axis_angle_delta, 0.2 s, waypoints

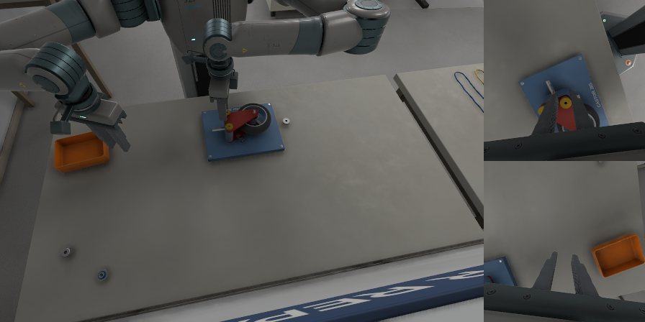R 447 -380 929, 0 0 -100, -59 -81 0, 32. L 410 -63 881, 0 0 -100, -89 46 1, 28. Base. Camera 897 -216 1508, -42 20 -88, 38 92 2

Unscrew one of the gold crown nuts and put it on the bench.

right position: 0.1 -0.1 -0.1; rotation: 0.54 0.84 0.05 0.1
left position: -0.5 0.8 -0.1; rotation: -0.60 -0.72 0.35 0.6; gripper: 2.7
base: 0.0 0.0 0.0
